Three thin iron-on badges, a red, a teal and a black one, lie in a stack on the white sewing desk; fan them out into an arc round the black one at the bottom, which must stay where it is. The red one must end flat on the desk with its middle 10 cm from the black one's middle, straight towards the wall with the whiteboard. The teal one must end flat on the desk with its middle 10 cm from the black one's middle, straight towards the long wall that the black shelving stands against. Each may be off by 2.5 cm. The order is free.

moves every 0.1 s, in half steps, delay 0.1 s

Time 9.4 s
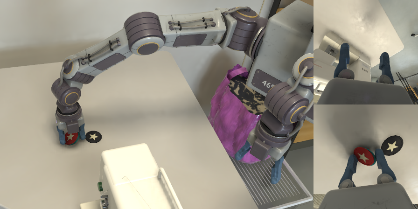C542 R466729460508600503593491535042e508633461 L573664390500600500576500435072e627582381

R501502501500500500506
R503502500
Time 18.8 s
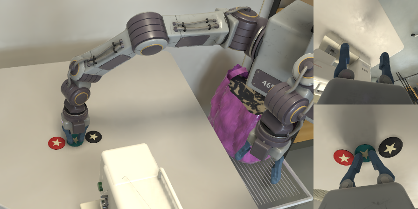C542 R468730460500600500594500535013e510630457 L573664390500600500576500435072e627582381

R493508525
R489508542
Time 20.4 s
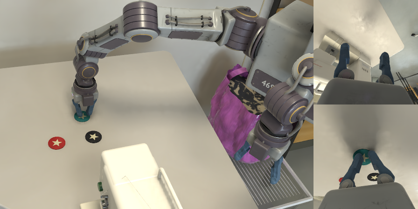C542 R472730489500600499594501535012e506630469 L572664390500600500576500435072e627582381

hold
hold
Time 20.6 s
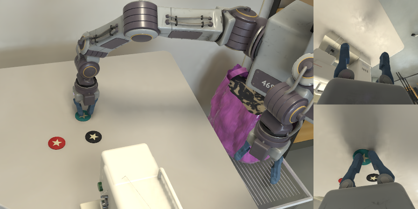C542 R472730489499600499594501535012e506630469 L572664390500600500576500435072e627582381

R507502505
R507494505
R507478505
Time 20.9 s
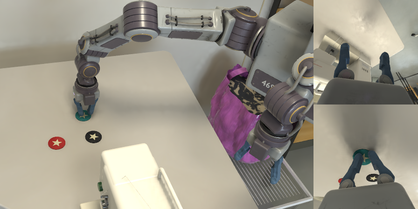C542 R473730490500600500594500535013e506630469 L573664390500600500576500435072e627582381

R501462501
R499466499
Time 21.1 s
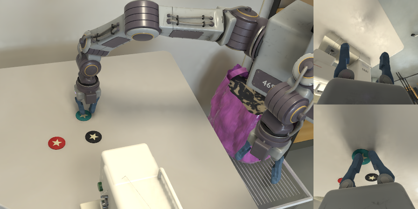C542 R473727490500600500594500535013e507627469 L573664390500600500576500435072e627582381

R499480499
hold
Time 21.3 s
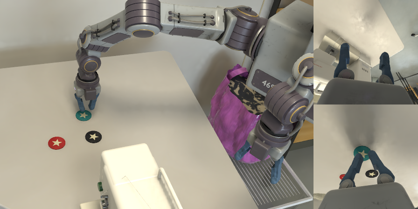C542 R473725490500600500594500535013e507626468 L573664390500600500576500435072e627582381

hold
hold
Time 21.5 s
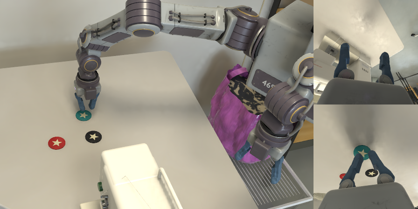C542 R473725490500600500594500535013e507625468 L573664390500600500576500435072e627582381

R504468502500500500540
R508434503500500500540
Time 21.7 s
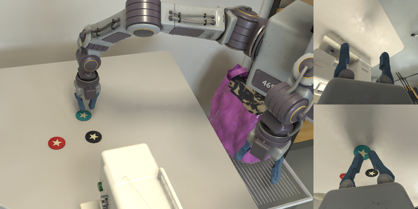C542 R473724490500600500594500535013e507625468 L573664390500600500576500435072e627582381

R521400508500500500540
R532386512500500500540
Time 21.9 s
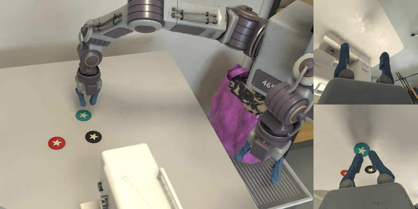C542 R474716491500600500594500535018e509618466 L573664390500600500576500435072e627582381

R544390517500500500540
R549406518499500499538
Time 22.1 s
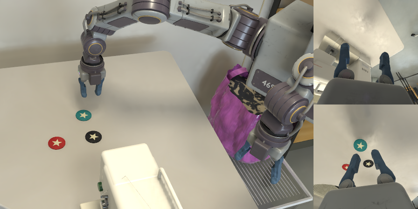C542 R476708492499600500594501535031e510615465 L573664390500600500576500435072e627582381

R537440515
R521470508
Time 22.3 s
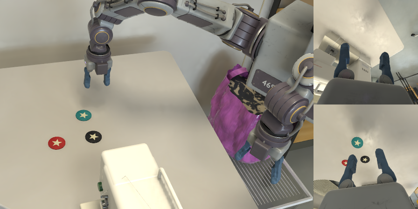C542 R481700493499600500594501535053e514606463 L573664390500600500576500435072e627582381

hold
hold
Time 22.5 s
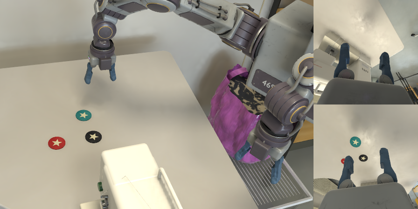C542 R482699494499600499594501535064e515605463 L573664390500600500576500435072e627582381

hold
hold
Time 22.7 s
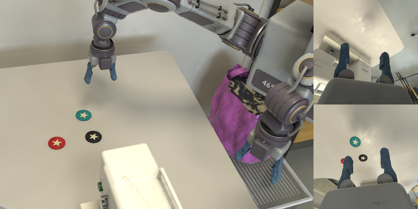C542 R482698494500600500594500535064e515605463 L573664390500600500576500435072e627582381

hold
hold
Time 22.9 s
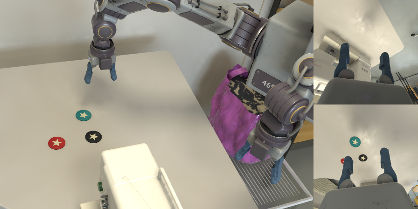C542 R482698494500600499594500535064e515605463 L573664390500600500576500435072e627582381

hold
hold
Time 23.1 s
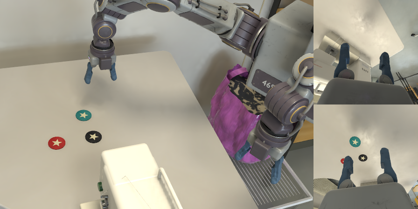C542 R482698494500600499594500535064e515605463 L573664390500600500576500435072e627582381

hold
hold
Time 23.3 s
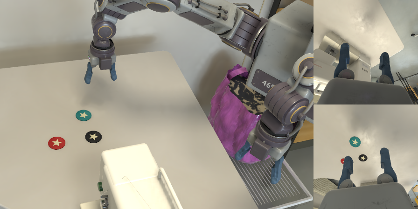C542 R482698494500600499594500535064e515605463 L573664390500600500576500435072e627582381

done
